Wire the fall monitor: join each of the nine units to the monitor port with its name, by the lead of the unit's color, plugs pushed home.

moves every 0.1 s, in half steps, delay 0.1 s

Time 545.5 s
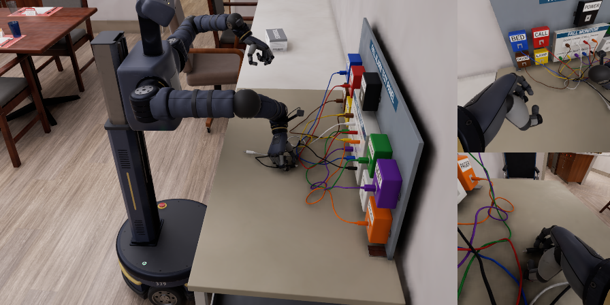C535 R550735561544586473448500415018t518523606i519568608m506544573r490540563l478540557e507655540 L528679668500587450400500501013t517473607i517433607m506457574r490460566l479461559e450658750

R494474498500464500500
R491472498500460500500l500499501
R488472499500460500500
R487476500500464500500e485462474
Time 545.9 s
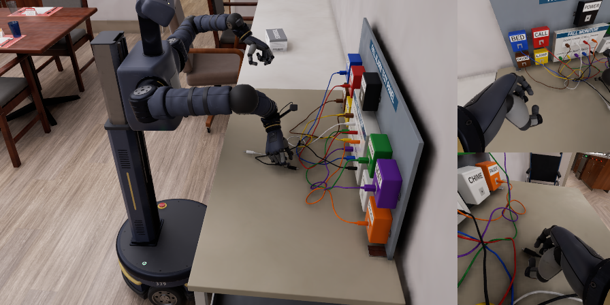C535 R548729561550586486472500404014t517526606i517568608m506544574r490540566l478540558e505648535 L527679668500587450400500501013t517473607i517433607m506457574r490460566l479461559e450658750

R490482500500472500500l501500501e487468480
R493488500500482500500
R496494499500490500500
hold
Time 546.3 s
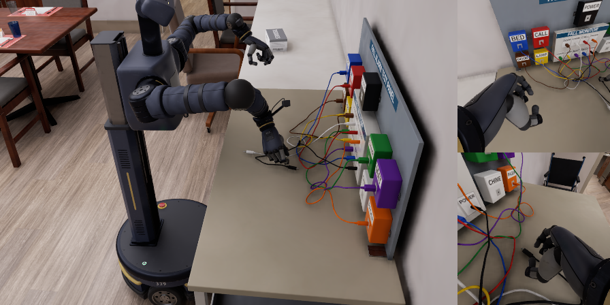C535 R546726562551586495491500400014t517527606i517568608m506544574r490540567l479539559e502642530 L527679668500587450400500501013t517473607i517433607m506457574r490460566l479461559e450658750

R500498500500498500500
hold
hold
hold
R506510495499514502500
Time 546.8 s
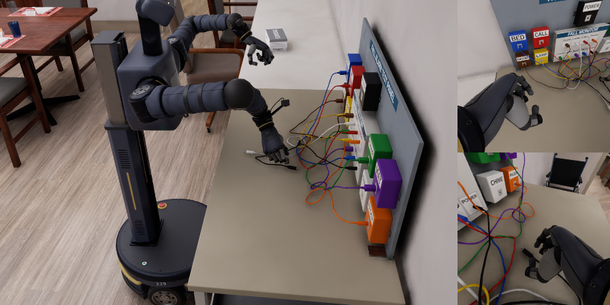C535 R546726562552586496492500400014t517527606i517568608m506544574r490540567l479540559e502641529 L527679668500587450400500501013t517473607i517433607m506457574r490460566l479461559e450658750

R512518491500526503500
R514524491500532503500
R513526492499532502500
R509524494500524500500
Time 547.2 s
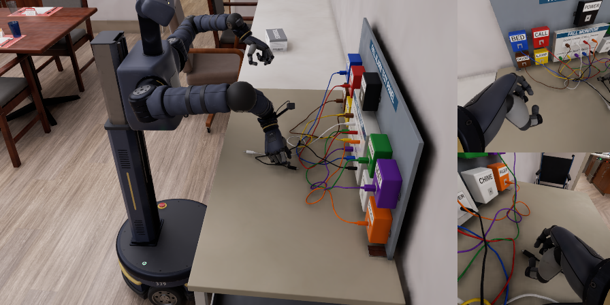C535 R548729560549586488477500403014t517526606i517568608m506544574r490540567l479540559e504645532 L528679668500587450400500501013t517473607i517433607m506457574r490460566l479461559e450658750

R504522495500512500500
R501520498
R501516498
R500510500
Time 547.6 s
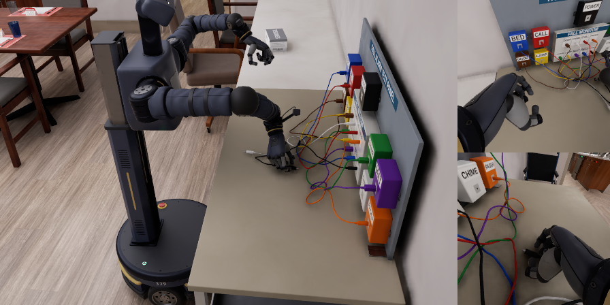C535 R549734559547586482466499406014t517526606i517568608m506544574r490540567l479540559e506650535 L527679668500587450400500501013t517473607i517433607m506457574r490460566l479461559e450658750

R500506500
hold
hold
Rt501504500i501496500
